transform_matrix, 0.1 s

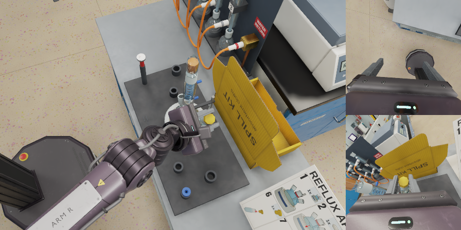R 635 -407 314, 85 14 -50, -12 -89 -44, 28. L 437 341 273, 0 0 -100, 0 -100 0, 110. Camera 389 -618 938, 24 38 -89, 86 -50 1
right matrix: 0.507 -0.119 0.854 0.635 -0.440 -0.888 0.137 -0.407 0.741 -0.445 -0.502 0.314; gripper: 0.028
left matrix: 1.000 0.000 -0.003 0.437 0.000 -1.000 0.001 0.341 -0.003 -0.001 -1.000 0.273; gripper: 0.110

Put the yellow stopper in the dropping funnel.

right matrix: 0.517 -0.120 0.848 0.634 -0.437 -0.889 0.140 -0.406 0.736 -0.443 -0.512 0.312; gripper: 0.052
left matrix: 1.000 -0.001 -0.001 0.437 -0.001 -1.000 0.000 0.341 -0.001 0.000 -1.000 0.273
